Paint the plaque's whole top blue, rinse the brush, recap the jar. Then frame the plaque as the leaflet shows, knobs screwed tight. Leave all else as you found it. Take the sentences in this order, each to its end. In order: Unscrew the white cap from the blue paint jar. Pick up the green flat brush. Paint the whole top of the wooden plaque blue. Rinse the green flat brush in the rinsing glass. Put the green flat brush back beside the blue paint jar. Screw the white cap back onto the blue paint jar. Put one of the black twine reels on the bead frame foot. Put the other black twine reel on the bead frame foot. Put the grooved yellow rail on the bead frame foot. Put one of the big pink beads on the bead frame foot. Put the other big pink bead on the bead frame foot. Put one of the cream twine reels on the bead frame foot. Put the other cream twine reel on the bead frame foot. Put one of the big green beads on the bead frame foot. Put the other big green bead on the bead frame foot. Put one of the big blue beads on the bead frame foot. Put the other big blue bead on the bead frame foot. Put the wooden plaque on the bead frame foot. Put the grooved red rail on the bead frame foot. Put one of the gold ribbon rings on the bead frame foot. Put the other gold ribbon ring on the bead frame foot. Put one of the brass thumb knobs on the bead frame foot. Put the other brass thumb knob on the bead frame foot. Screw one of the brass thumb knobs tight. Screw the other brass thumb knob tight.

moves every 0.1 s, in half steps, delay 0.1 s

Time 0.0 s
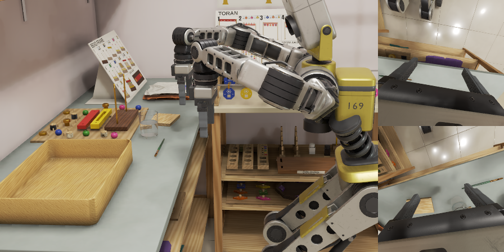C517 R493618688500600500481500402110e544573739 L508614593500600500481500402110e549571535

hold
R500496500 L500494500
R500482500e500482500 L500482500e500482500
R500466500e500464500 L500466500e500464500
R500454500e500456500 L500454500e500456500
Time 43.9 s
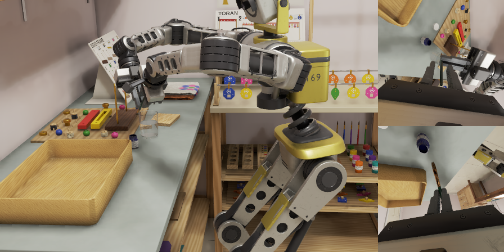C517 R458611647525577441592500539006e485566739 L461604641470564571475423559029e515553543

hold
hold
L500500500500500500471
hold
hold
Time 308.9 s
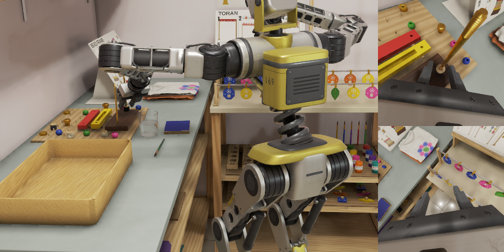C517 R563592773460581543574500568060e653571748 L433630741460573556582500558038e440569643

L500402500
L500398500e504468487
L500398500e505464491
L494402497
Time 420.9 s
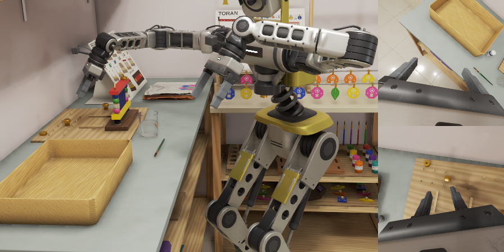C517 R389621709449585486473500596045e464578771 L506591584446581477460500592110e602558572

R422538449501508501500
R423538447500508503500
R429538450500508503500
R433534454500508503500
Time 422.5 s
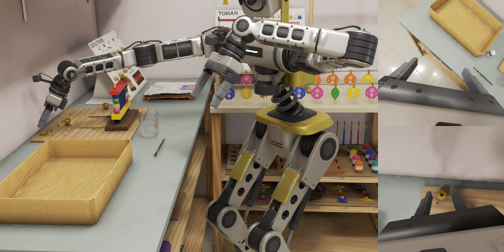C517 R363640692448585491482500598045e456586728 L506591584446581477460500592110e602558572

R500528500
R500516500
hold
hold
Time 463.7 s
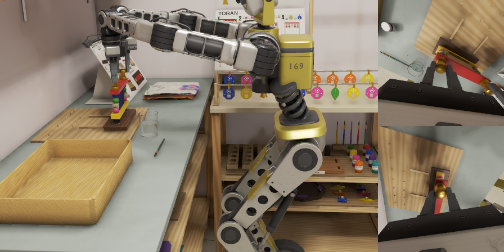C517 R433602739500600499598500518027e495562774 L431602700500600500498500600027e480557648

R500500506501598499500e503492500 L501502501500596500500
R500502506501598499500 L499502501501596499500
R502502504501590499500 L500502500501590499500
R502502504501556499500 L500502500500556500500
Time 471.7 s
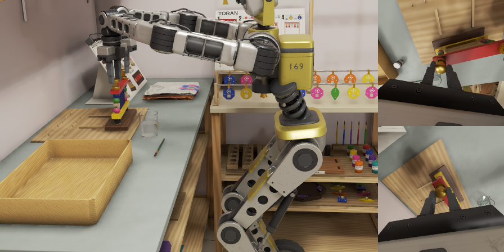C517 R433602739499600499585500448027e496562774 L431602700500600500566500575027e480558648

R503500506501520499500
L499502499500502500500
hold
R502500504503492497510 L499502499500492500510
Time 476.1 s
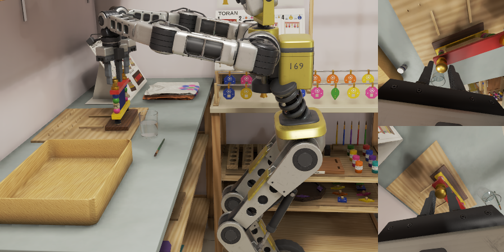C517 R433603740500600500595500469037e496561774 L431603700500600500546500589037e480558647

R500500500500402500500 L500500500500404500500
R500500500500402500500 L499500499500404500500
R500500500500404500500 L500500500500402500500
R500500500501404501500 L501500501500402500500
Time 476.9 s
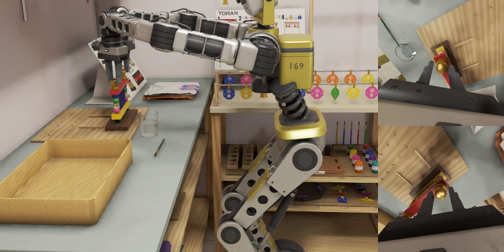C517 R434603740500600500538500592037e495562774 L431603700500600500415500553037e480556648

R500500500500402500500 L500500500500402500500
R499500499500402500500 L501500499500402500500e504488501
R499500499500404500500 L500500500501404499500
R500500500500410500500 L500498500501410499500
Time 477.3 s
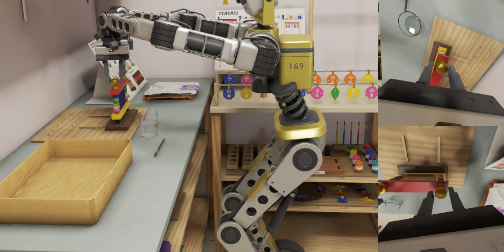C517 R433603740500600500465500594037e495563774 L431603700499600500402499481037e481554648

R500500500500444500500 L500500500500444500500
R500500500500488500488 L500500500500488500488
R500500500500540500500 L500500500500538500500
R500500500500578500500 L501500501500580500500
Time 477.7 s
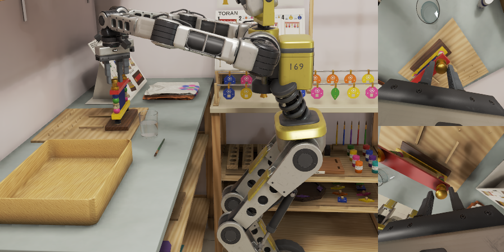C517 R433603740500600500441500581027e495562774 L431603700500600500411500454027e481554648

R500500500500594500500 L501500501500596500500
R500500500500598500500 L501500501500598500500
R500500500500598500500 L501500501500598500500
R500500500500598500500 L501500501500598500500
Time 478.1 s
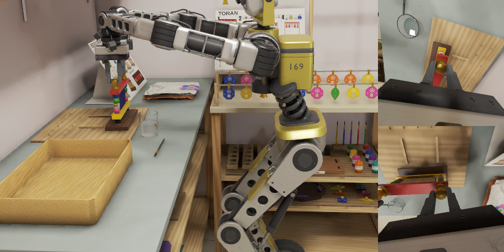C517 R434603740500600500508500600027e495562774 L431603700500600500403500524027e481556648

R500500500501596501500 L501500501500598500500
R500500500501596501500 L501500501500598500500
R500500500500598500500 L503500500500598500500
R500500500500598500500 L503500500501598499500
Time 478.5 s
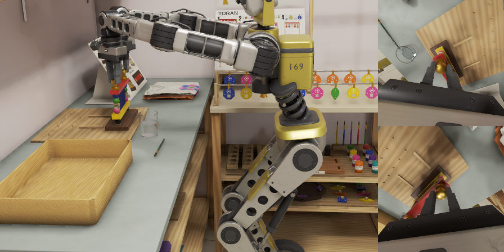C517 R434603740500600500573500568027e495562774 L431603700499600500445500583027e480557648

R500500500500596500500 L503500500500598497500
R500500500500596500500 L500500500500598500500
R500500500500598500500 L500502500500598500500
R500500500500598500500 L501502499500598500500
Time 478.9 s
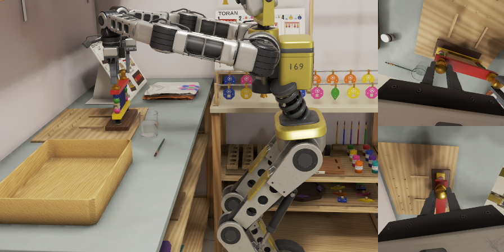C517 R434603740500600500600500500027e496562774 L431603700500600500517500599027e480558648

R500500500500596500500 L501502499500596500500
R500500500500590500500 L501502499500590500500
R500500500500556500500 L501502499500556500500
R500500500500520500500
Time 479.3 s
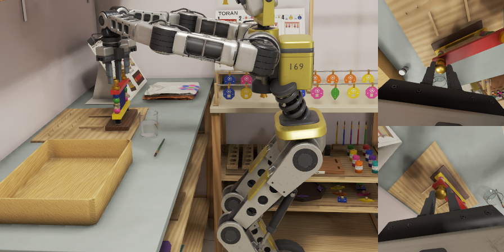C517 R434603740500600500578500437027e496562774 L431603700500600500575500566027e480559648

L500502497499502499500
hold
hold
R500500500500458500510 L501500499500458500510
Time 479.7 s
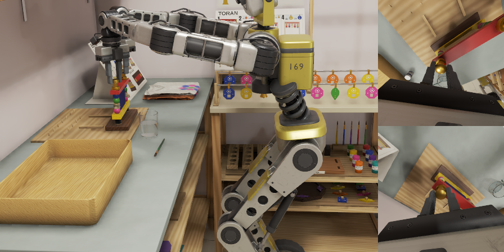C517 R434603740500600500575500434027e496562774 L431603700500600500577500563027e480559648

R500500500500416500500 L501500499500416500500
R500500500500404500500 L500502497500402500500
R500500500501404501500 L500500500500402500500
R500500500501402501500 L500500500500404500500
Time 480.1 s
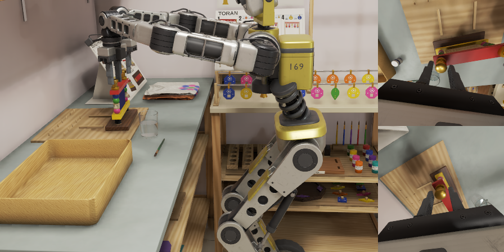C517 R434603740500600500599500487037e496562774 L431603700500600500529500596037e480558648

R500500500500402500500 L500500500500404500500
R500500500500404500500 L500500500500402500500
R499500499500404500500 L500500500500402500500e502486504
R500500500500402500500 L500500500500404500500
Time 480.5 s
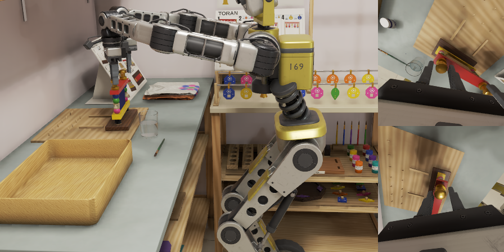C517 R434603740500600500582500558037e495562774 L431603700500600500456500590037e480556648

R500500500500402500500 L500500500500404500500
R500500500500404500500 L500500500500402500500
R500500500500404500500 L500498500500402500500
R500500500500402500500 L500500500500404500500
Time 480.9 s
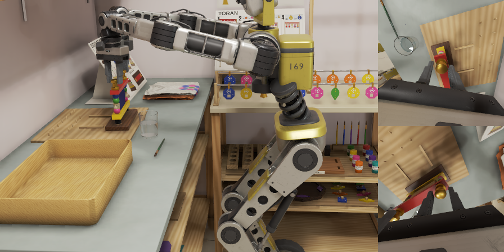C517 R434603740500600500521500598037e495562774 L431603700500600500407500536037e481555648

R500500500500402500500 L500500500500404500500
R500500500500404500500 L500500500500404500500
R500500500500410500500 L500500500500410500500
R500500500500444500500 L500500500500444500500
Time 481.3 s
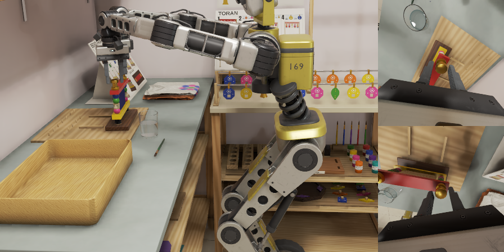C517 R434603740500600500449500586037e495563774 L431603700500600500407500464037e481554648

R500500500500488500488 L500500500500488500488
R500500500500540500500 L500500500500538500500
R500500500500578500500 L501500501501578499500
R501500499500594500500 L501500501501596499500
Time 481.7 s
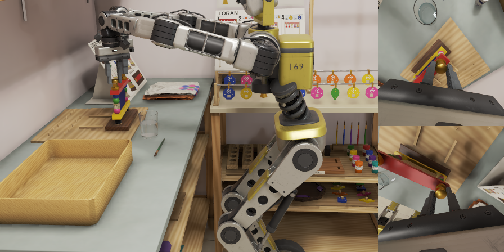C517 R434603740500600500454500589027e495563774 L431603700500600500405500469027e481555648

R500500500500598500500 L501500501500598500500
R500500500500598500500 L501500501500598500500
R500502500500598500500 L501500501500598500500
R500502500500596500500 L501500501500598500500
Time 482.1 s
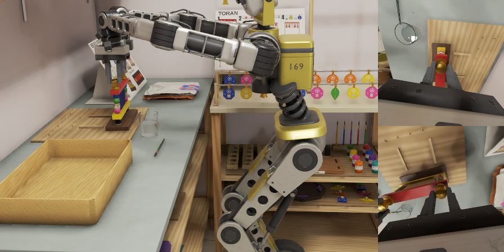C517 R434603740500600500535500594027e495563774 L431603700500600500413500550027e480556648

R500502500500596500500 L500500500500596500500
R499502501500598500500 L500500500501596499500
R500502503500598500500 L500500500501598499500
R500502503500598500500 L500500500500598500500
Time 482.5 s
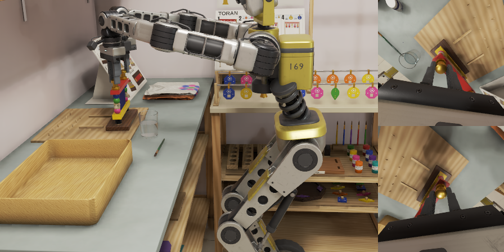C517 R433603740500600500589500545027e495562774 L431603700500600500471500596027e480557648

R500502503500598500500 L500500500500596500500
R500502503501596499500 L500500500500596500500
R500502503501596499500 L500500500500598500500
R501502501500598500500 L500500500500598500500
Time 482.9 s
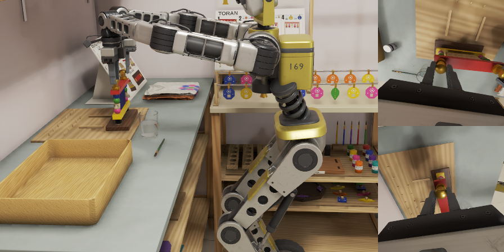C517 R433603740500600500598500482027e495562774 L431603700500600500535500594027e480558648

R501502501500592500500 L500500500500590500500
R501502501501556499500 L499500499500554500500
R501502501501512499510 L499500499500512500510
R503502503501460499500 L499500499500462500500
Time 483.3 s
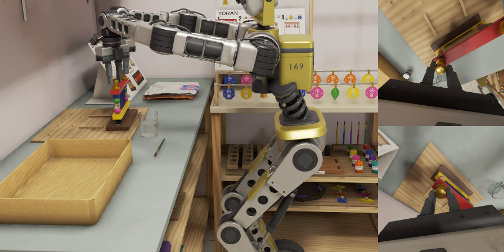C517 R433603740500600500576500435030e495562774 L431603700500600500577500564030e480559648

R501500501500420500500 L500500500501420501500
R500498500500406500500 L500500500501404501500
R500500500500404500500 L500500500500404500500
R500500500500402500500 L501500501500404500500
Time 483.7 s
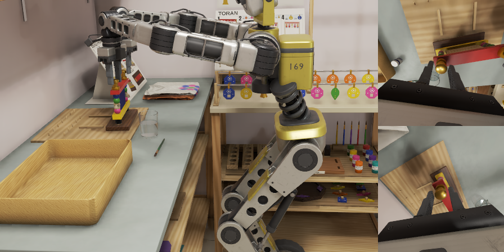C517 R434603740500600500599500487037e495562774 L431603700500600500529500596037e480558648

R500500500500402500500 L501500501500402500500
R500500500500404500500 L500500500500402500500
R499500499500404500500 L500500500500404500500
R500500500500402500500 L500500500500404500500
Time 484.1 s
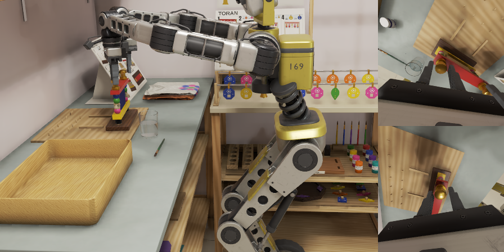C517 R434603740500600500582500558037e495563774 L431603700500600500456500590037e480557647

R500500500500402500500 L500500500500404500500e503490503
R500500500500404500500 L500500500500402500500
R500500500500404500500 L500500500501402499500
R500500500500402500500 L500500500501404499500
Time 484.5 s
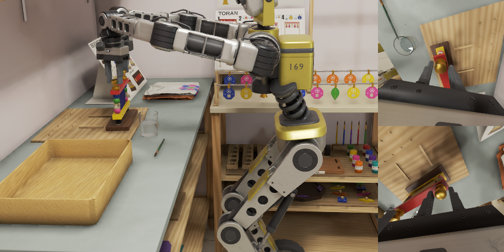C517 R434603740500600500521500598037e495563774 L431603700500600500407500536037e480556648

R500500500500402500500 L500500500500404500500
R500500500500404500500 L500500500500404500500
R500500500500410500500 L500500500500410500500
R500500500500444500500 L500500500500444500500
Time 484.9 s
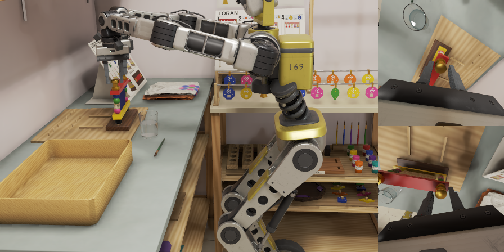C517 R434603740500600500449500586037e495563774 L431603700500600500407500464037e481555648

R500500500500488500488 L500500500500488500488
R500500500500540500500 L500500500500538500500
R500500500500580500500 L500500500500578500500
R500500500499594501500 L500500500500596500500
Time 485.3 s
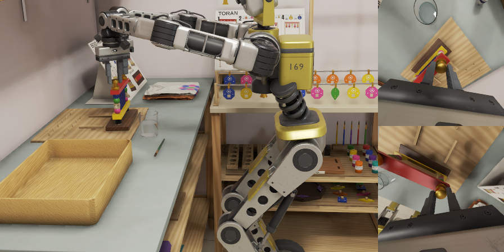C517 R434603740500600500454500589027e495563774 L431603700500600500405500469027e481555648

R500500500500596500500 L500500500500598500500
R500500500500598500500 L500500500500596500500
R500500500500598500500 L500500500500596500500
R500500500500596500500 L500500500500598500500
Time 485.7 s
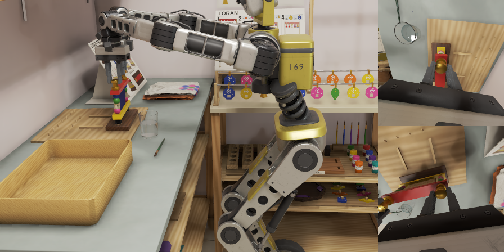C517 R434603740500600500526500596027e495563774 L431603700500600500409500541027e480556648

R499500501500596500500 L500500500500598500500
R499500501500598500500 L500500500500596500500
R499500501500598500500e501494501 L500500500500596500500
R500500503500598500500 L500502500499598501500
